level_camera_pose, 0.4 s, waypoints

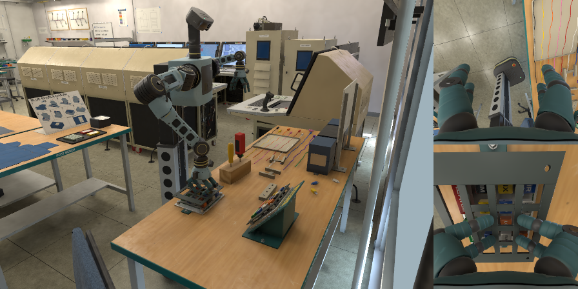R -74 656 1152, 1 100 -1, 85 -1 -52, 31, tips 19 -23 109, 19 23 109, -19 23 109, -19 -23 109. L 152 353 2031, 0 100 0, 71 0 -71, 112, tips 19 66 131, 19 -66 131, -19 -66 131, -19 66 131. Base. Camera 703, 0 35 94, 100 1 0
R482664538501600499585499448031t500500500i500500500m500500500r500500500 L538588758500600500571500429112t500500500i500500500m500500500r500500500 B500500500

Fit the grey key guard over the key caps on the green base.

R482669538500600499585499448016t500501500i500498499m500498499r500502499
